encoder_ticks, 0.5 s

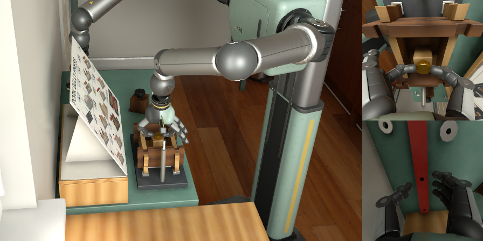R joints 94 44 -123 70 -63 14 -46, 592 -399 49, -3 2 -100, -97 26 3, 42, tips 0 -31 145, 23 28 146, 0 29 147, -23 29 147. L joints 100 24 -116 107 -56 7 -29, 465 42 103, -7 -20 -98, 93 -36 1, 26, tips 0 24 129, 23 -91 138, 0 -19 131, -23 -91 138. Torso joints 765. Base. Camera 1033 1304 1078, -38 -74 -55, -91 42 6
3119,2543,648,2848,1333,2208,1522,42,0,-31,145,23,28,146,0,29,147,-23,29,147,3181,2321,727,3263,1415,2133,1720,26,0,24,129,23,-91,138,0,-19,131,-23,-91,138,765,0,0,2048

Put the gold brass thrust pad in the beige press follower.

3119,2543,648,2848,1333,2208,1522,42,0,-30,145,23,29,146,0,29,147,-23,29,147,3181,2321,728,3263,1415,2133,1720,29,0,27,129,23,-92,138,0,-22,131,-23,-91,139,765,0,0,2048
